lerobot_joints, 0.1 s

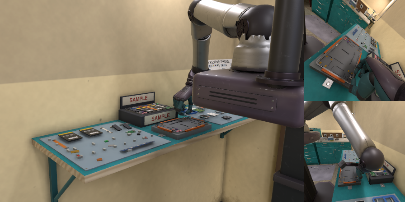R joints 28 78 -24 59 -127 -81 27, 504 -265 32, 0 0 -100, 3 100 0, 6, tips 17 32 106, 18 61 108, 7 43 74, -10 41 66, -21 39 59. Torso joints 823. Base. Camera -255 677 355, 70 -68 -21, -69 -72 3
{"j1.pos": 28.1, "j2.pos": 77.6, "j3.pos": -23.7, "j4.pos": 58.9, "j5.pos": -127.3, "j6.pos": -80.6, "j7.pos": 27.0, "grip.pos": 6, "thumb_x.pos": 17.3, "thumb_y.pos": 31.8, "thumb_z.pos": 106.2, "index_x.pos": 18.1, "index_y.pos": 61.4, "index_z.pos": 108.2, "middle_x.pos": 6.6, "middle_y.pos": 43.5, "middle_z.pos": 74.2, "ring_x.pos": -9.8, "ring_y.pos": 40.8, "ring_z.pos": 65.6, "little_x.pos": -21.0, "little_y.pos": 39.3, "little_z.pos": 59.4, "t1.pos": 822.8, "forward.pos": 0.0, "left.pos": 0.0, "turn_left.pos": 0.0}

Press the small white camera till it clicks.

{"j1.pos": 28.5, "j2.pos": 77.9, "j3.pos": -23.5, "j4.pos": 59.6, "j5.pos": -125.8, "j6.pos": -79.2, "j7.pos": 28.2, "grip.pos": 6, "thumb_x.pos": 17.3, "thumb_y.pos": 31.6, "thumb_z.pos": 106.3, "index_x.pos": 17.5, "index_y.pos": 60.9, "index_z.pos": 108.1, "middle_x.pos": 6.6, "middle_y.pos": 43.5, "middle_z.pos": 74.3, "ring_x.pos": -9.9, "ring_y.pos": 40.8, "ring_z.pos": 65.2, "little_x.pos": -21.2, "little_y.pos": 39.6, "little_z.pos": 58.7, "t1.pos": 822.8, "forward.pos": -0.1, "left.pos": 0.1, "turn_left.pos": 0.0}
